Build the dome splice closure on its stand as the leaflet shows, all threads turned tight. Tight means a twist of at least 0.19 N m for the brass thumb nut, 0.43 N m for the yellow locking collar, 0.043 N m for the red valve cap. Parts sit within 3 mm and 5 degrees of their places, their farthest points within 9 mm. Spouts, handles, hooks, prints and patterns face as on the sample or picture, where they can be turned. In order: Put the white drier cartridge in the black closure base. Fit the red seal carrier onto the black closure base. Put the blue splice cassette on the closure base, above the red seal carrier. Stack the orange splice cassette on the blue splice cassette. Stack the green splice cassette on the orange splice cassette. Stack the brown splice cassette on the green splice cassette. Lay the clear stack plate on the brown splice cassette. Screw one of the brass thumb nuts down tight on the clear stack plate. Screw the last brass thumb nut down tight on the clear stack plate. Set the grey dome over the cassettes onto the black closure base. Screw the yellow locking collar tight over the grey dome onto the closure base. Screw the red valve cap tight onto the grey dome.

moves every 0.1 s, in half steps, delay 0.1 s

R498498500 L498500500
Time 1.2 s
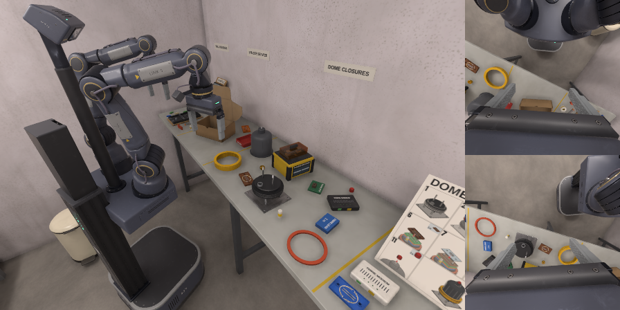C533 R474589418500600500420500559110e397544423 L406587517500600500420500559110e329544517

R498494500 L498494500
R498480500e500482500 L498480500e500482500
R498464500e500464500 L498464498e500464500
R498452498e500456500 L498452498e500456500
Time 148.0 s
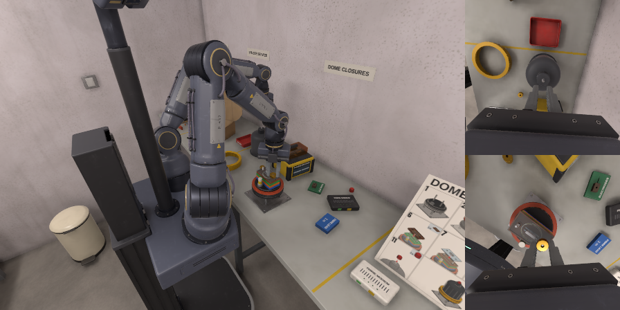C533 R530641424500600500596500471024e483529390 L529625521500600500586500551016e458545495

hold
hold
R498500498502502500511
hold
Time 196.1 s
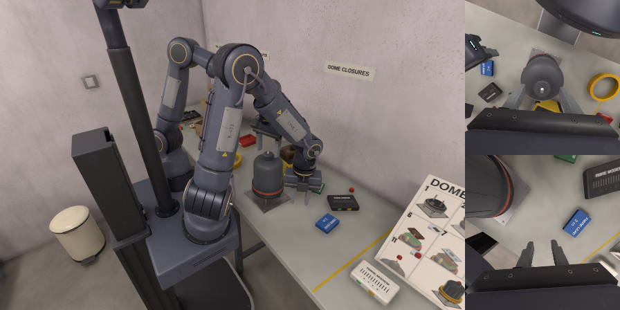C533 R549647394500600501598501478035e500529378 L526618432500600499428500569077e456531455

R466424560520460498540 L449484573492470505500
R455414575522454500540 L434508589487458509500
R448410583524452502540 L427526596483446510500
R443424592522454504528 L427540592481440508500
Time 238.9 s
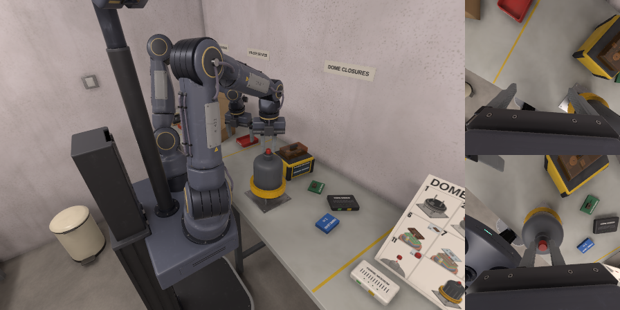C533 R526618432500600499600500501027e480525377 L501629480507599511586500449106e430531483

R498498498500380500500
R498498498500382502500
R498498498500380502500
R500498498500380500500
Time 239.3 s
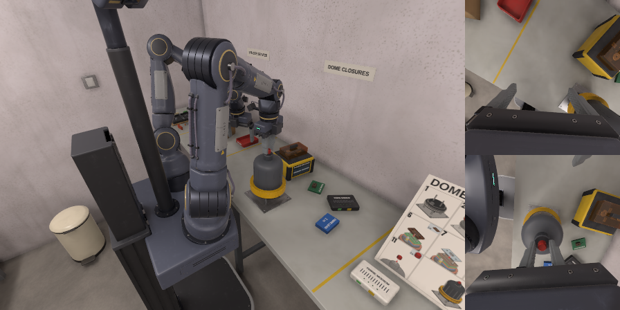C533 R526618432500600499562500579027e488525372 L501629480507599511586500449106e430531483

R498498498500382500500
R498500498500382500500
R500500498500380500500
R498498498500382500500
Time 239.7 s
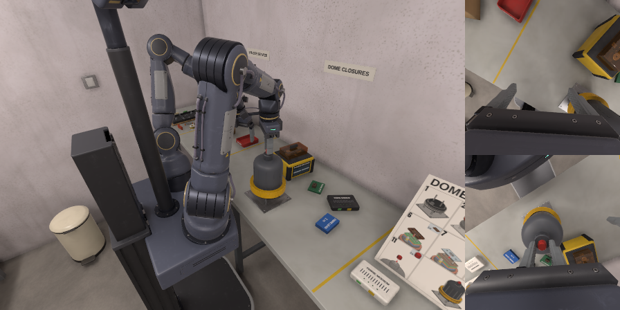C533 R526618431500600500476500597027e493526369 L501629480507599511586500449106e430531483

R498498498500382500500
R498500498500384500500
R500500498498384500500
R498498498498380500500
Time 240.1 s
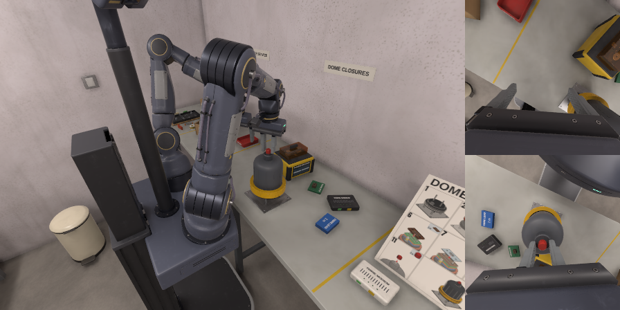C533 R526618431500600500410500543027e497527366 L501629480507599511586500449106e430531483

R498498500500380500500
R498498498500380500500
R500500498500382500500
R498500498500384500500e508502497
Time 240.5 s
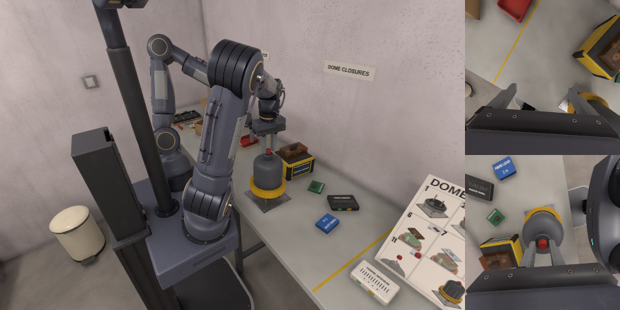C533 R526618431501600499411500455027e500528365 L501629480507599511586500449106e430531483

R498498498500380500500
R498498498500378500500
R500498498498380500500
R498498500498382500500
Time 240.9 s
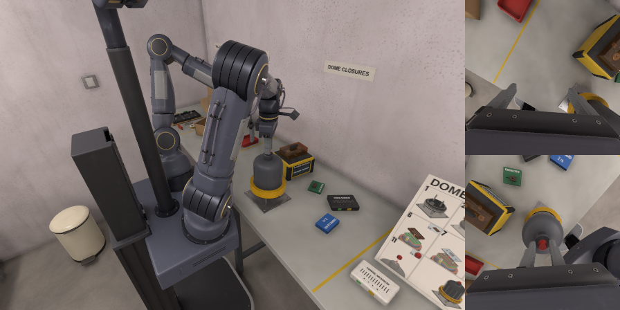C533 R526618431500600500490500401027e503528363 L501629480507599511586500449106e430531483

R498500500500380500500
R498500498500382502500
R498498498500398500500
R500498498500446500500
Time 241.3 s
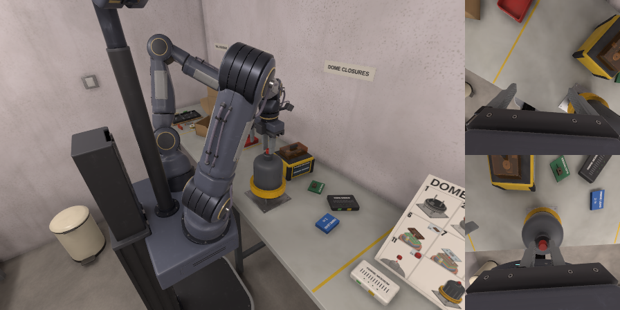C533 R526618431500600499563499422027e505529362 L501629480507599511586500449106e430531483

R498498498500484500500
hold
hold
R498500498500500500473
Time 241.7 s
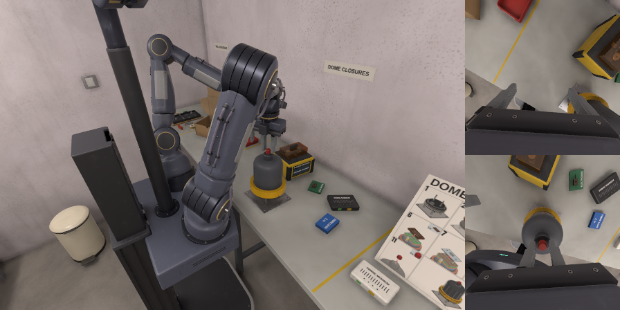C533 R526617431500600499580499440027e506530362 L501629480507599511586500449106e430531483

hold
hold
hold
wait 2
R498498500500520500500
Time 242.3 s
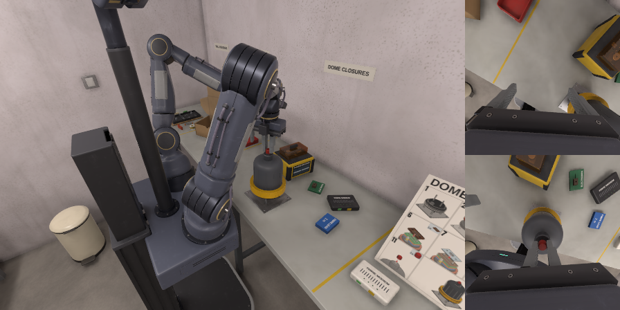C533 R526618431500600499580499440017e506530362 L501629480507599511586500449106e430531483

R498498500500566500500
R498500498502604500500
R498500498502616500500e483494508
R498500500500616500500
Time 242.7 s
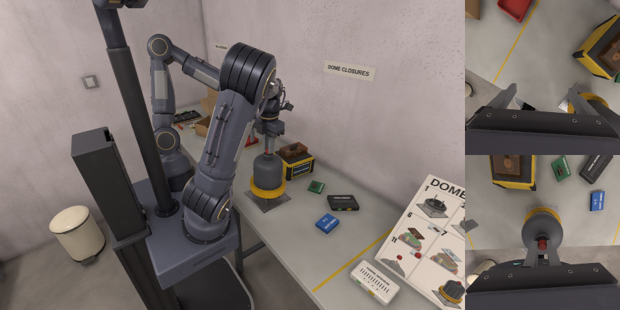C533 R526618431500600499546499411017e505529362 L501629480507599511586500449106e430531483

R498500500500618498500
R500500500502622498500
R500500500502622500500
R498500500502620500500
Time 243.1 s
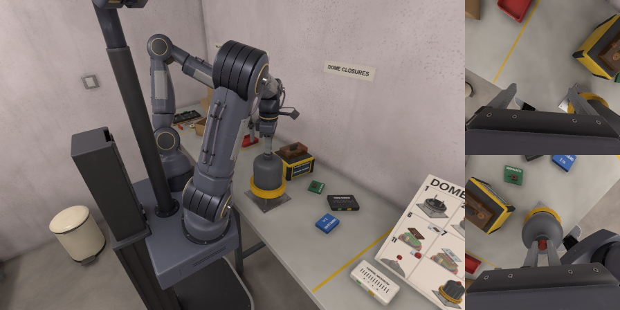C533 R526618431500600499450500413017e501528364 L501629480507599511586500449106e430531483

R498500500500618498500
R498500500500618500500
R498500500502618500500
R498500500502620498500e481496510
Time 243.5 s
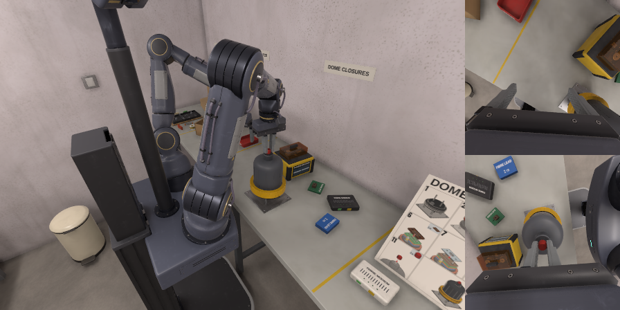C533 R526618431500600499404500473017e499527365 L501629480507599511586500449106e430531483

R498500500500620498500
R500500500500620498500
R500500500502620500500
R500500500502618498500
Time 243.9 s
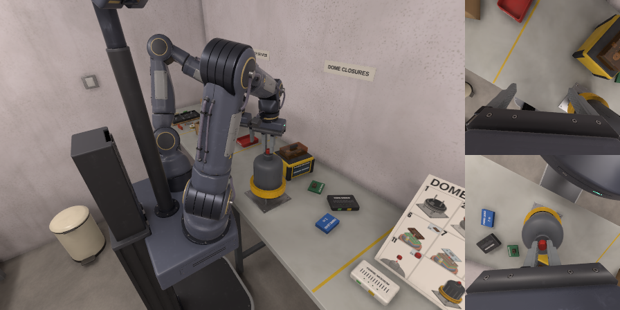C533 R526618431500600499419501559017e496526367 L501629480507599511586500449106e430531483

R500500500500620498500
R500500500500620498500e477496514
R500500500502620498500
R500500500502620498500
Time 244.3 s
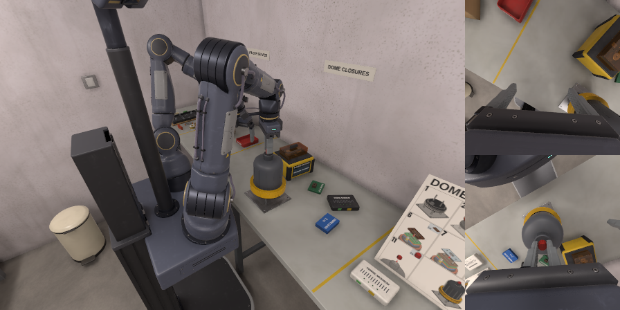C533 R526618431500600499495501600017e492526370 L501629480507599511586500449106e430531483

R500500498500618500500
R500500498500618498500
R498500498500618498500e470498521
R498500498502618498500
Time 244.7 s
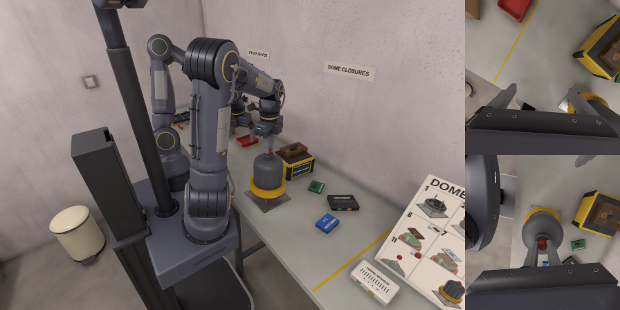C533 R526618431500600499576501565017e487525373 L501629480507599511586500449106e430531483

R498500500502618498500
R498500500500620500500
R498502498500620500500e446506547
R498500498500602498510e428514561
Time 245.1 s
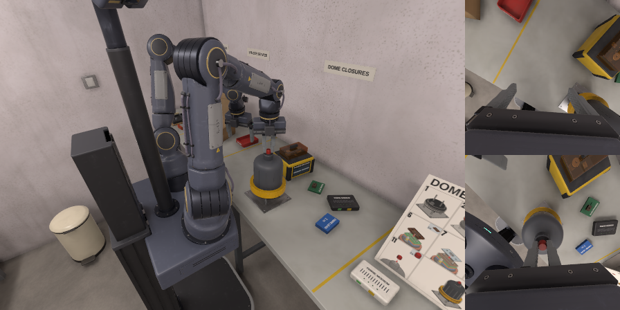C533 R526618432500600499598500482017e481525378 L501629480507599511586500449106e430531483

R498500498500554498500
hold
R500500498500500500500
hold
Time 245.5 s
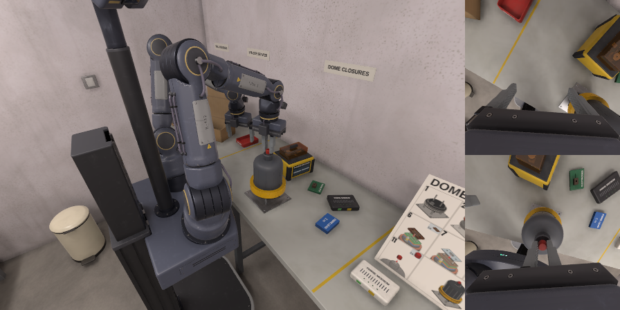C533 R526618431500600500580500440024e471527385 L501629480507599511586500449106e430531483

R498498498500500500500
R498498498500482500500e491502509
R498500498500436500500e504498498
R498500498500396500500
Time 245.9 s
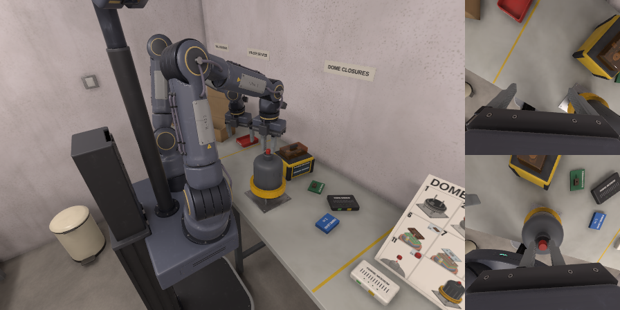C533 R526618432500600499583500444027e471527386 L501629480507599511586500449106e430531483

R500500496500380500500
R500498498500378500500
R498498498500382502500
R498498498500382502500
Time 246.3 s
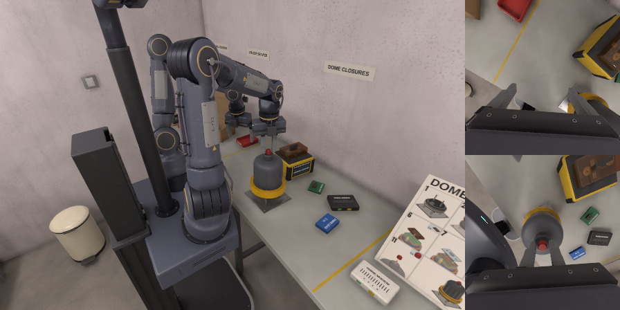C533 R526618432500600499597500523027e478525379 L501629480507599511586500449106e430531483

R500498498500382500500
R500498498500380500500
R498500498500380500500
R498500498500382500500
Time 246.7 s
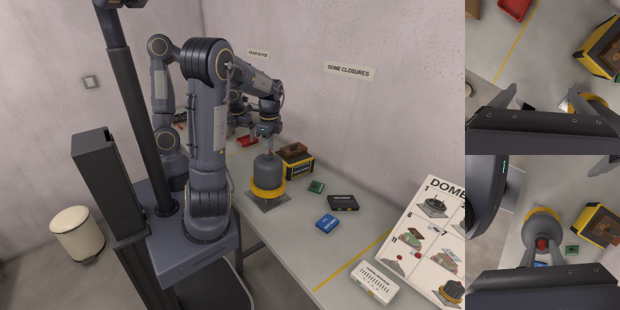C533 R526618431500600499542500591027e486525373 L501629480507599511586500449106e430531483

R498498498500380500500
R498498498500380500500
R498498498498380500500
R500500498498382500500
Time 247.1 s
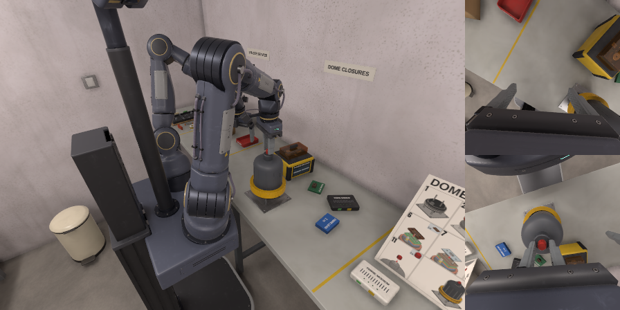C533 R526618432501600500456500590027e492526369 L501629480507599511586500449106e430531483

R498500498500382502500
R498498498500380502500
R498498498500380500500
R500498500500380500500e510502497
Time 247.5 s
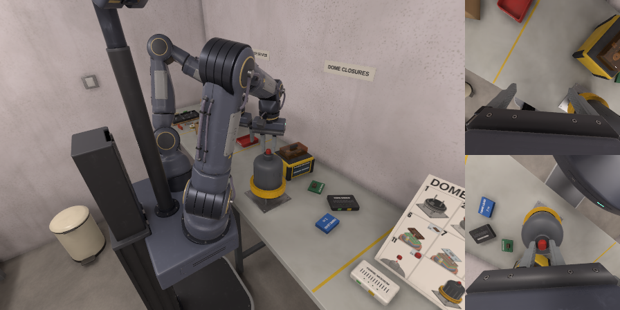C533 R526618431500600500402500522027e496526367 L501629480507599511586500449106e430531483

R498500498500380500500
R498500498500380500500
R500498498500382500500
R500498500500380500500
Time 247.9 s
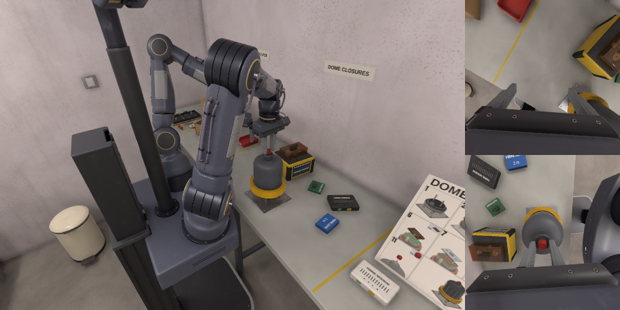C533 R526618431500600500422500437027e499527365 L501629480507599511586500449106e430531483

R498500498500378500500
R498500498500380500500
R498498498500382500500
R498498498500382500500
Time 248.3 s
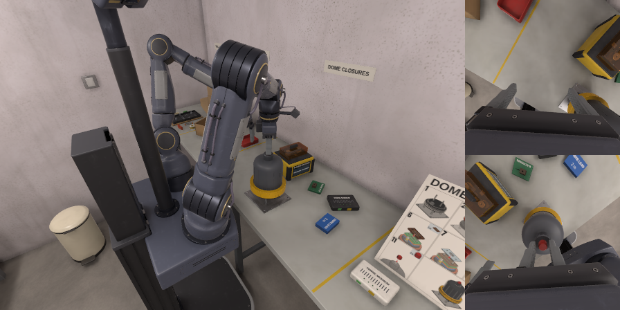C533 R526618431500600500501500400027e502528364 L501629480507599511586500449106e430531483

R498500498500382500500e508502497
R498500498500398500500
R498498500500442500500
hold
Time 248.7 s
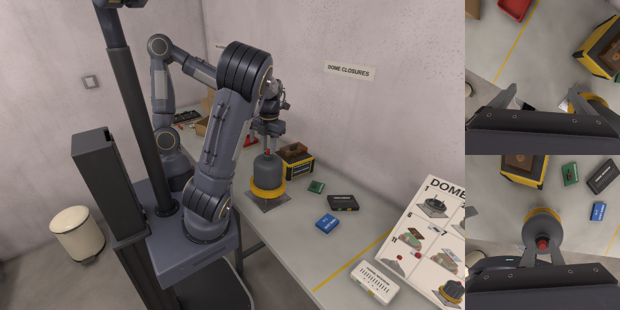C533 R526618431500600500576500434027e504529363 L501629480507599511586500449106e430531483

hold
hold
R498500498500502500473
hold
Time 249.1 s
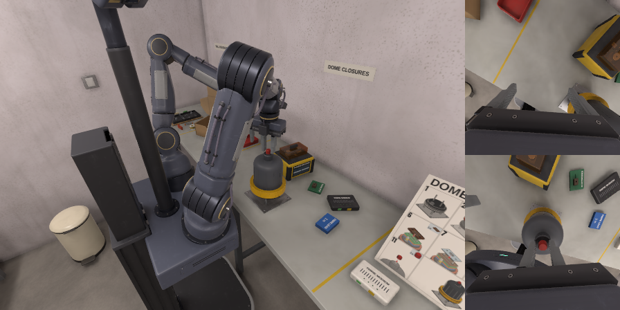C533 R526618432500600499580500440027e504529363 L501629480507599511586500449106e430531483

R498500498500500500500
hold
hold
hold
R498498498500518500500
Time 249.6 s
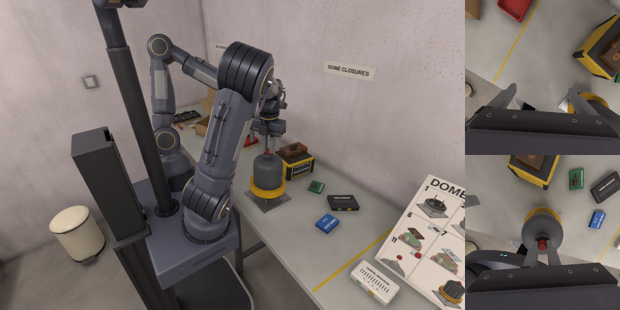C533 R526618431500600499580500440017e504529363 L501629480507599511586500449106e430531483

R498498498500564500500
R498498498500604500500
R498498500500618498500
R498498500500620498500
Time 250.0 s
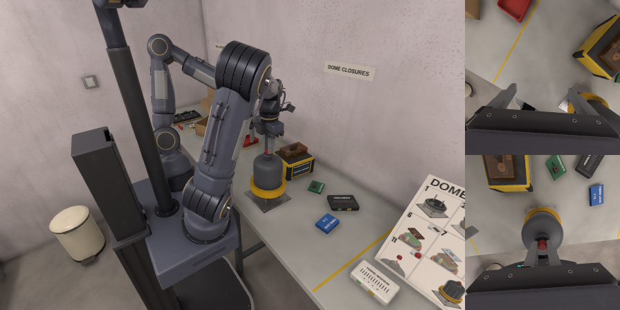C533 R526618431500600499538499407017e503528363 L501629480507599511586500449106e430531483

R500500500502620500500
R498500500502620500500
R498500500500622498500e481496510
R498500500500618498500
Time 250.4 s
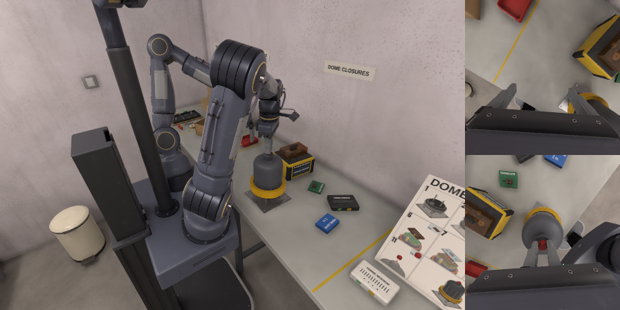C533 R526618431500600499450499413017e501528365 L501629480507599511586500449106e430531483

R498500500502618500500
R498500500502620500500
R498500500502618498500
R498500500500620498500
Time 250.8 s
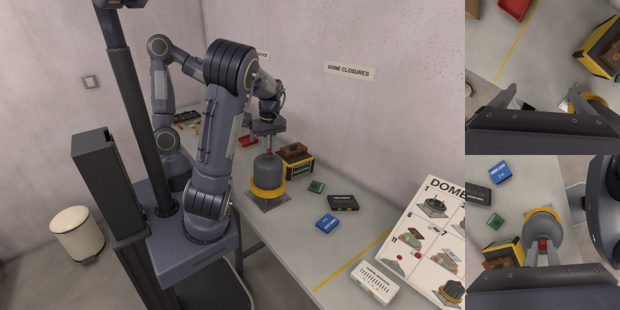C533 R526618431500600499401500485017e497527366 L501629480507599511586500449106e430531483

R498500500500618500500e481496514
R500500500502618500500
R500500500502620498500
R500500500500618498500
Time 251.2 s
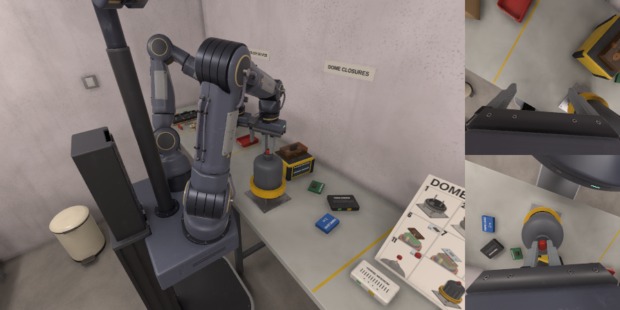C533 R526618431500600499426500567017e494526368 L501629480507599511586500449106e430531483

R500500500500620498500
R500500500500620498500e475496516
R500500500502620498500
R500502500502620498500
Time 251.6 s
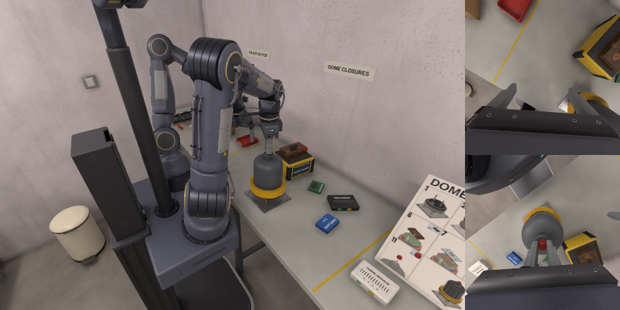C533 R526618431500600499506501600017e490525371 L501629480507599511586500449106e430531483

R500502498500618500500
R500504498500618500500e468500525
R500504498500618498500
R498504498500622498500
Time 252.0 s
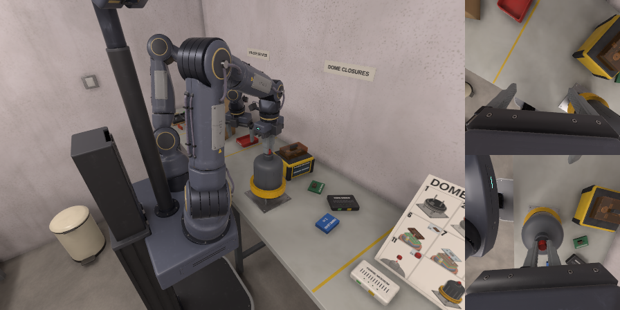C533 R526618431500600499581501558017e484525375 L501629480507599511586500449106e430531483

R498504498500622498500
R498504498500606498500
R498504498500574498500
R498504498500550500500
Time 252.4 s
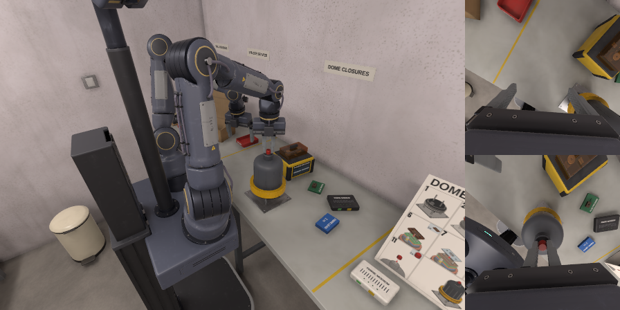C533 R526618431500600499598500480017e476526382 L501629480507599511586500449106e430531483

R498504498500540500500
R498504498500538500500e476506524
R498504498500538500500e464512538
R498504498500534500500e460516542
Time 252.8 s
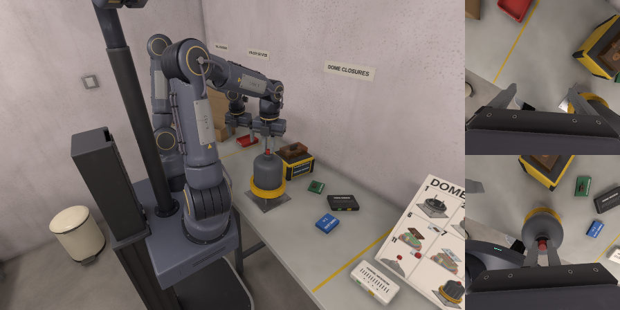C533 R526618431500600499587500451017e472527386 L501629480507599511586500449106e430531483

R498504498500524500500e469514533
R498504498500514500500e478512524
R498504498500508500500
Re489506515
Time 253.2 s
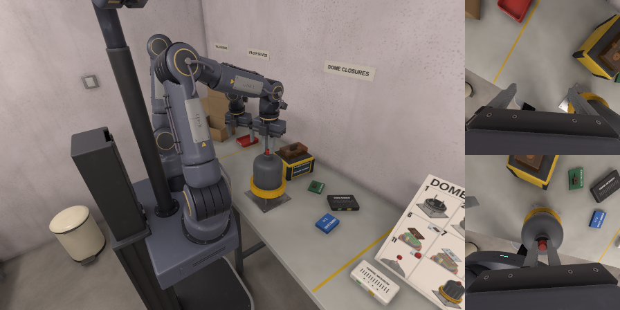C533 R526618432500600499578499438017e465530393 L501629480507599511586500449106e430531483

hold
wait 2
R498498498500500500500
hold
hold
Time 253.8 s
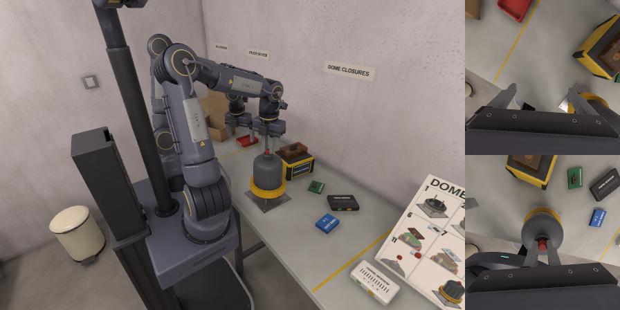C533 R526618432501600499577499437017e464531394 L501629480507599511586500449106e431531483

hold
R500500498500500500511
hold
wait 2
R498498498500500500540
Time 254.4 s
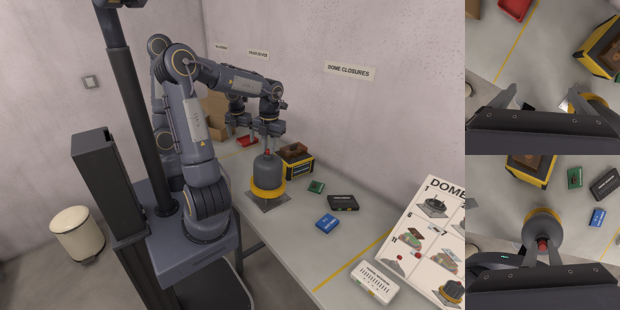C533 R526618432500600499577499437027e464531394 L501629480507599511586500449106e430531483

R498486496500498500540e494500499
R498468496500496500540e484502502
R492456485502486500540e480496482
R483450468502470500536
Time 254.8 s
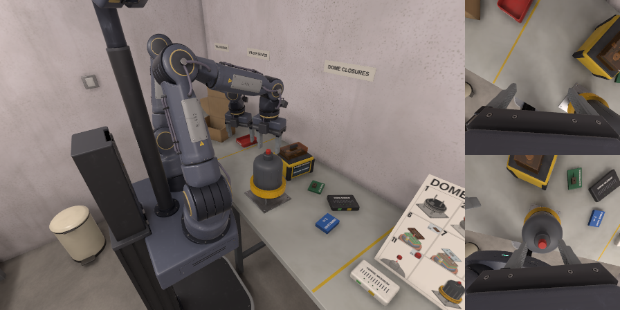C533 R526615431500600499578499438071e462531394 L501629480507599511586500449106e430531483

R472448442500452500500
R462450421500438500500
R462458423500444500500
R472470442498464500500
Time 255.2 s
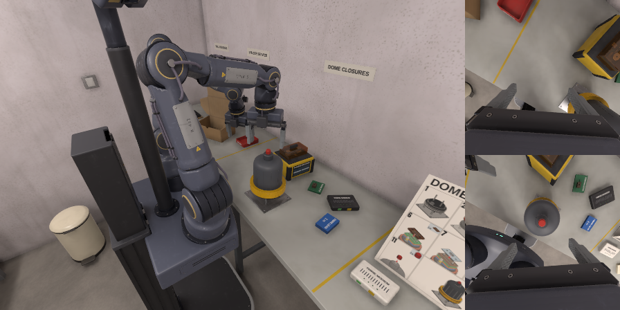C533 R521604421501600500594499467107e459526375 L501629480507599511586500449106e430531483

R485482469498484500500
hold
R498498496
hold
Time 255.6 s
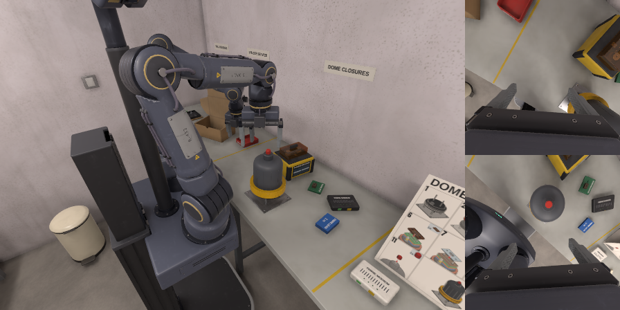C533 R517600413501600500599500483107e459526362 L501629480507599511586500449106e431531483

hold
hold
hold
hold
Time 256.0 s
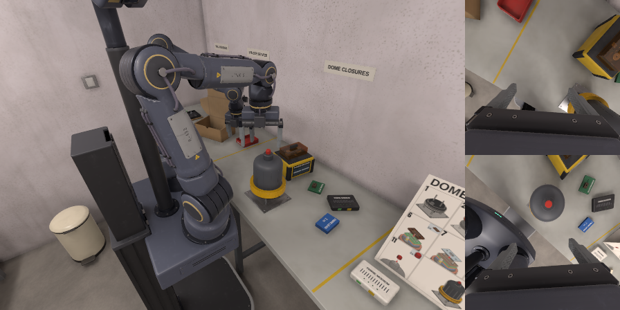C533 R517600413500600500599500483107e459526363 L501629480507599511586500449106e431531483

hold
hold
hold
hold
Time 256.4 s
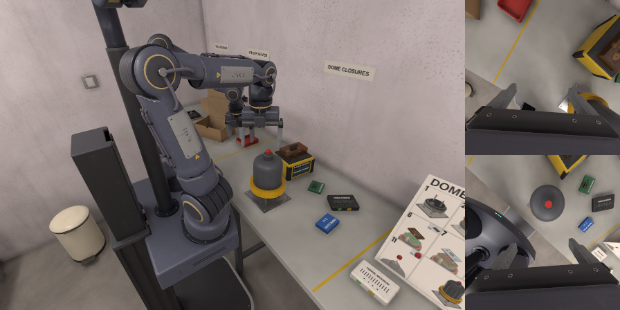C533 R517600413500600500599500483107e459526363 L501629480507599511586500449106e431531483

done
